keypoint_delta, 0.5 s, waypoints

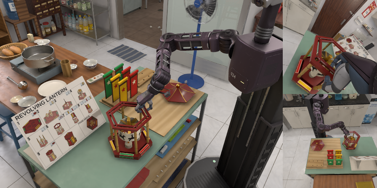R 9 857 939, -1 100 -2, -93 -2 -37, 15, tips 14 20 91, 14 58 92, 5 38 52, -9 36 47, -18 35 43. Base. Camera 1049, 0 62 78, 100 0 0

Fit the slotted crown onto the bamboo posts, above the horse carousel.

R501509496486500494514500504t501509497i502490496m500500500r500500500l501499501 B500500500
